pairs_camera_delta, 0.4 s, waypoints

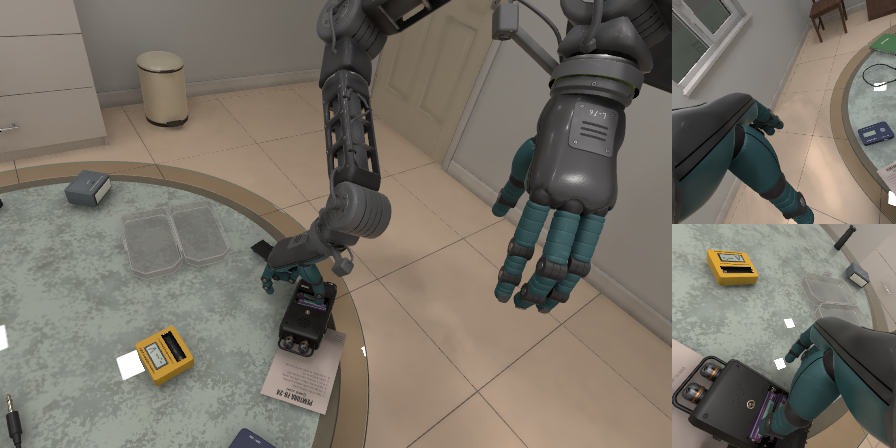R -75 123 709, -1 77 64, -97 -17 18, 52, tips 15 1 125, 15 92 125, 6 44 74, -10 40 66. L 162 19 379, -17 72 67, 22 -63 74, 96, tips 15 12 123, 21 -106 124, 4 -106 125, -13 -107 122. Camera 620, 16 -73 -67

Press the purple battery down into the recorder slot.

R: position x=-2 y=+8 z=+7 rotation rx=+0.0 ry=-0.1 rz=+0.0 grip=-1 thumb thumb_x=+1 thumb_y=+1 thumb_z=+0 index index_x=+1 index_y=+1 index_z=+0 middle middle_x=+0 middle_y=+0 middle_z=+0 ring ring_x=+0 ring_y=+0 ring_z=+0 | L: position x=+0 y=+0 z=+0
